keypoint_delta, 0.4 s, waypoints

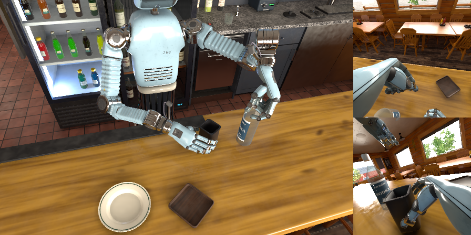R 151 786 690, 70 52 49, 61 -10 -78, 97, tips 16 32 128, 25 146 127, 6 146 127, -11 146 122, -28 149 106. L 279 550 601, -61 79 -6, -58 -40 72, 0, tips 18 -76 126, 17 -104 128, 7 -68 82, -9 -63 72, -21 -60 63. Camera 864, 2 70 72, 100 -3 0

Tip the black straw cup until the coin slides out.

R517509517503499497497500504t500501498i500498500m500499500r500500500l500501500 L500500500497498503502502496t498501500i500501500m500499500r500500500l501500501
